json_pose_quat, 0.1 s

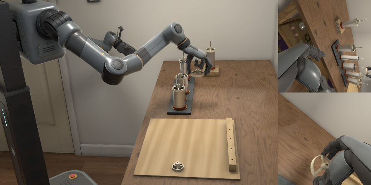R 611 -464 180, 0 0 -100, 69 -73 0, 58, tips 17 8 124, 27 81 125, 6 83 125, -13 42 57. L 633 95 137, -33 -94 3, -68 26 68, 96, tips 17 13 122, 29 -106 123, 6 -107 125, -18 -107 121. Base. Camera -513 -1656 821, 50 76 -41, 81 -58 -8
{"right": {"position": [0.611, -0.464, 0.180], "rotation": [0.000, -0.929, -0.370, 0.001], "gripper": 0.058, "thumb": [0.017, 0.008, 0.124], "index": [0.027, 0.081, 0.125], "middle": [0.006, 0.083, 0.125], "ring": [-0.013, 0.042, 0.057]}, "left": {"position": [0.633, 0.095, 0.137], "rotation": [0.697, 0.583, -0.381, 0.169], "gripper": 0.096, "thumb": [0.017, 0.013, 0.122], "index": [0.029, -0.106, 0.123], "middle": [0.006, -0.107, 0.125], "ring": [-0.018, -0.107, 0.121]}, "base": [0.000, 0.000, 0.000]}

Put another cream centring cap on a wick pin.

{"right": {"position": [0.636, -0.421, 0.196], "rotation": [0.001, -0.929, -0.371, 0.000], "gripper": 0.043, "thumb": [0.018, 0.018, 0.124], "index": [0.027, 0.077, 0.125], "middle": [0.006, 0.077, 0.124]}, "left": {"position": [0.632, 0.095, 0.137]}}
